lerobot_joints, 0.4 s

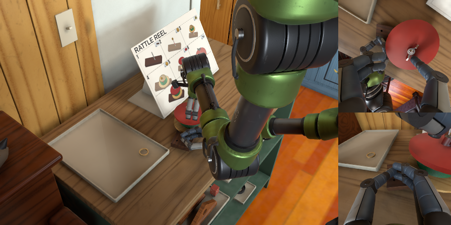R joints -28 4 56 93 -51 -13, 496 127 40, 72 60 -35, 64 -77 1, 0, tips 0 -4 144, 12 4 146, -12 4 144. L joints -16 7 92 14 -68 153, 529 78 111, -7 8 -99, 76 -64 -11, 52, tips 0 44 145, 12 -25 130, -12 -25 130. Torso joints 800. Base. Camera -257 569 941, 67 -33 -67, -44 -90 0
{"right_j1.pos": -28.2, "right_j2.pos": 3.9, "right_j3.pos": 56.4, "right_j4.pos": 93.3, "right_j5.pos": -50.7, "right_j6.pos": -12.5, "right_grip.pos": 0, "right_thumb_x.pos": 0.0, "right_thumb_y.pos": -4.2, "right_thumb_z.pos": 143.9, "right_index_x.pos": 11.5, "right_index_y.pos": 4.4, "right_index_z.pos": 146.2, "right_middle_x.pos": -11.5, "right_middle_y.pos": 3.9, "right_middle_z.pos": 144.3, "left_j1.pos": -15.6, "left_j2.pos": 7.1, "left_j3.pos": 91.7, "left_j4.pos": 13.9, "left_j5.pos": -67.9, "left_j6.pos": 153.1, "left_grip.pos": 41, "left_thumb_x.pos": 0.0, "left_thumb_y.pos": 44.5, "left_thumb_z.pos": 145.4, "left_index_x.pos": 11.5, "left_index_y.pos": -24.5, "left_index_z.pos": 130.3, "left_middle_x.pos": -11.5, "left_middle_y.pos": -24.9, "left_middle_z.pos": 130.2, "t1.pos": 800.2, "forward.pos": 0.0, "left.pos": 0.0, "turn_left.pos": 0.0}

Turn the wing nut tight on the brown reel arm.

{"right_j1.pos": -28.3, "right_j2.pos": 4.8, "right_j3.pos": 53.6, "right_j4.pos": 93.8, "right_j5.pos": -50.8, "right_j6.pos": -13.2, "right_grip.pos": 0, "right_thumb_x.pos": 0.0, "right_thumb_y.pos": -3.3, "right_thumb_z.pos": 143.5, "right_index_x.pos": 11.5, "right_index_y.pos": 3.3, "right_index_z.pos": 146.1, "right_middle_x.pos": -11.5, "right_middle_y.pos": 4.5, "right_middle_z.pos": 145.4, "left_j1.pos": -17.0, "left_j2.pos": 15.4, "left_j3.pos": 80.7, "left_j4.pos": 12.0, "left_j5.pos": -73.6, "left_j6.pos": 149.0, "left_grip.pos": 23, "left_thumb_x.pos": 0.0, "left_thumb_y.pos": 26.6, "left_thumb_z.pos": 129.5, "left_index_x.pos": 11.5, "left_index_y.pos": -17.9, "left_index_z.pos": 130.6, "left_middle_x.pos": -11.5, "left_middle_y.pos": -18.3, "left_middle_z.pos": 130.4, "t1.pos": 799.1, "forward.pos": 0.1, "left.pos": 0.1, "turn_left.pos": 0.0}
